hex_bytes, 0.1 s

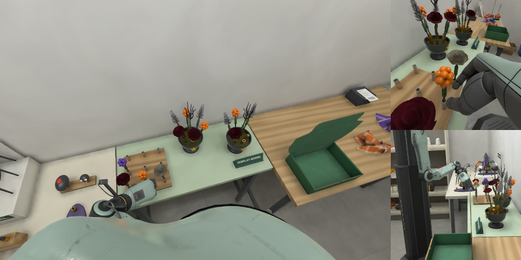R -227 817 303, -15 86 48, 94 -3 35, 11, tips 20 34 149, 21 78 150, 8 52 90, -14 49 79. Base. Head 33 53. Camera 936, 0 80 60, 100 0 0

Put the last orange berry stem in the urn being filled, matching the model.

83E7FE852800800800EF98008217FA8077DE7FA800800800800800800800800800800800
